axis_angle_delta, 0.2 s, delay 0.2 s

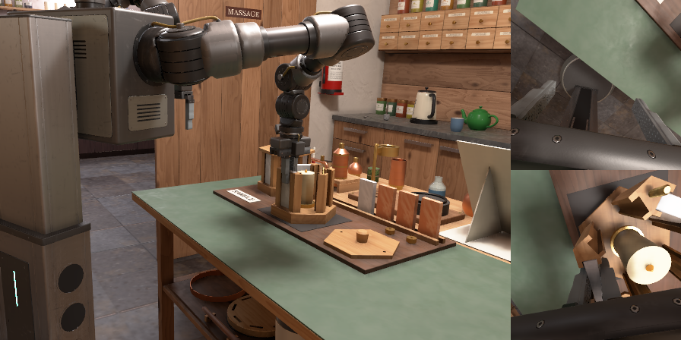R 461 -312 932, 0 0 -100, 91 -42 0, 14. L 317 -3 1076, 0 0 -100, 0 -100 0, 110. Base. Camera -670 -883 1252, 83 50 -23, 52 -85 3

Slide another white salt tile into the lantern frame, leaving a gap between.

right position: 0.0 0.0 -0.2; gripper: 0.0
left position: 0.0 0.0 0.0
base: 0.0 0.0 0.0
